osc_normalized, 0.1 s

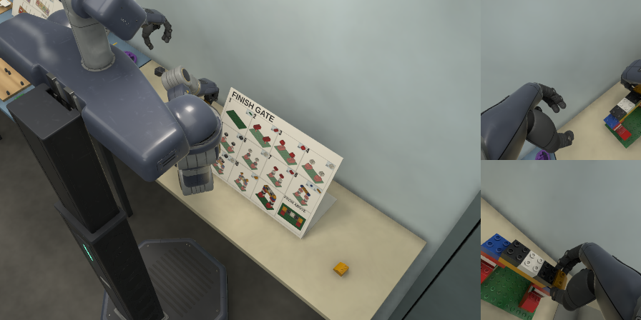R 417 134 139, 2 -4 -100, 99 12 1, 25, tips 15 25 124, 23 66 125, 6 66 125, -10 43 56, -22 42 51. L 405 317 311, 0 0 -100, -100 9 0, 41, tips 15 -19 124, 24 -75 125, 6 -75 125, -10 -40 66, -21 -39 60. Base. Camera -324 -727 1328, 44 41 -80, 68 -73 -1

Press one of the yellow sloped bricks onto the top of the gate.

[0.000, 0.000, 0.000, 0.000, 0.000, 0.000, 0.77, 0.000, 0.000, 0.000, 0.000, 0.000, 0.000, 0.000, 0.000, 0.000, 0.000, 0.000, 0.000, 0.000, 0.000, 0.000, 0.000, 0.000, 0.000, 0.000, 0.000, 0.000, 0.14, 0.000, 0.000, 0.000, 0.000, 0.000, 0.000, 0.000, 0.000, 0.000, 0.000, 0.000, 0.000, 0.000, 0.000, 0.000, 0.000, 0.000, 0.000]
